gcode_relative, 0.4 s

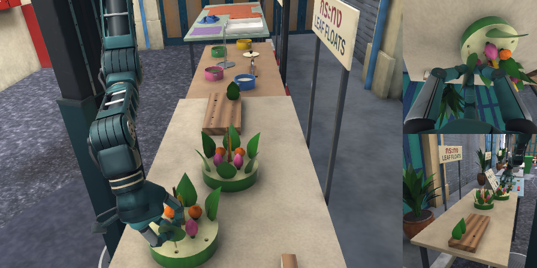R 393 -375 133, 19 39 -90, -30 90 32, 5, tips 0 -13 152, 9 5 151, -8 5 151. Base. Camera 690 -760 629, -40 77 -50, 90 42 -8

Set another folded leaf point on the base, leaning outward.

G91 G1 X0.3 Y-1.0 Z-13.3 A0.3 B0.6 C-0.5 S0.0
